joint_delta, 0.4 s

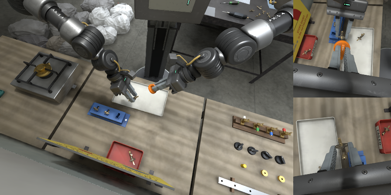R joints 102 41 -118 113 -34 -5 -104, 547 -152 986, 28 49 -82, 96 -19 21, 28. L joints 110 16 -119 98 -19 16 -106, 543 -55 1085, 3 -69 -73, -93 24 -27, 10. Torso joints 775. Base. Camera 822 -107 1562, -43 3 -90, -5 100 5

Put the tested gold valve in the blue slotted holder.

R475504504544484313666472 L500500500500500500500490 B500500500
